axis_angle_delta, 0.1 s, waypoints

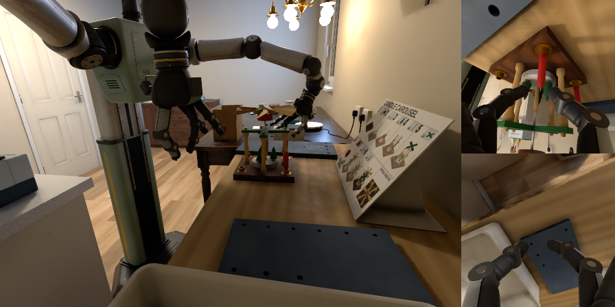R 522 -384 240, 0 2 -100, 10 99 2, 23, tips 0 -21 145, 23 102 129, 0 19 147, -23 102 129. L 608 229 133, -32 -48 -82, 86 -51 -4, 26, tips 0 22 145, 23 -99 132, 0 -21 147, -23 -99 133. Base. Camera 802 -737 371, -42 85 -32, 90 43 -5

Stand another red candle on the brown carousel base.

right position: 0.0 0.1 0.0; rotation: -0.51 -0.85 -0.10 0.2; gripper: 2.3; thumb: 0.0 0.0 0.1; index: 0.0 0.1 0.0; middle: 0.0 0.0 0.0; ring: 0.0 0.1 0.0
left position: -0.3 1.6 0.5; rotation: -0.09 0.00 -1.00 1.8; gripper: 2.7; thumb: 0.0 0.0 0.0; index: 0.0 -0.3 -0.2; middle: 0.0 0.0 0.0; ring: 0.0 -0.3 -0.3
base: 0.0 0.0 0.0
